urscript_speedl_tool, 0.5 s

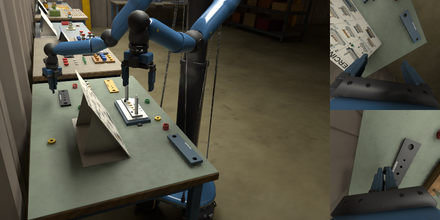R -619 611 1462, -10 99 5, 60 3 80, 10. L -80 365 936, 0 100 0, 93 0 -38, 94. Base. Camera 691, 2 44 90, 100 -5 0

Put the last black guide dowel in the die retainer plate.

speedl(in_tool([-0.115, 0.052, -0.055, -0.05, -0.06, 0.70]), a=5) # right
rq_move(254) # right
speedl(in_tool([0.000, 0.000, 0.000, 0.00, 0.00, 0.00]), a=5) # left
rq_move(0) # left
set_base([0.000, 0.000, 0.000])
